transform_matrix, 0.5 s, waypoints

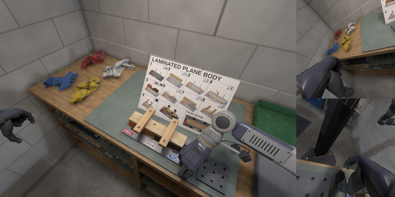R 292 -162 62, 1 -1 -100, -60 80 -1, 52, tips 15 14 125, 23 80 125, 6 80 125, -10 41 66, -21 39 60. L 393 459 182, 0 0 -100, -100 0 0, 44, tips 15 -6 124, 15 -87 125, 6 -44 74, -10 -40 66, -21 -39 59. Base. Head 0 46. Camera 113 1 641, 69 0 -72, 0 -100 0
right matrix: -0.799 -0.601 0.006 0.292 -0.601 0.799 -0.008 -0.162 0.000 -0.010 -1.000 0.062; gripper: 0.052; thumb: 0.015 0.014 0.125; index: 0.023 0.080 0.125; middle: 0.006 0.080 0.125; ring: -0.010 0.041 0.066; little: -0.021 0.039 0.060
left matrix: -0.002 -1.000 -0.004 0.393 -1.000 0.002 -0.003 0.459 0.003 0.004 -1.000 0.182; gripper: 0.044; thumb: 0.015 -0.006 0.124; index: 0.015 -0.087 0.125; middle: 0.006 -0.044 0.074; ring: -0.010 -0.040 0.066; little: -0.021 -0.039 0.059
base: 0.000 0.000 0.000
head: -0.001 0.802

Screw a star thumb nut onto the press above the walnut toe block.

right matrix: -0.829 -0.559 -0.003 0.290 -0.559 0.829 0.000 -0.162 0.003 0.002 -1.000 0.039; gripper: 0.038; thumb: 0.015 0.020 0.125; index: 0.023 0.072 0.125; middle: 0.006 0.072 0.125
left matrix: -0.002 -1.000 -0.004 0.392 -1.000 0.002 -0.003 0.459 0.003 0.004 -1.000 0.182; index: 0.015 -0.087 0.126; ring: -0.010 -0.040 0.065
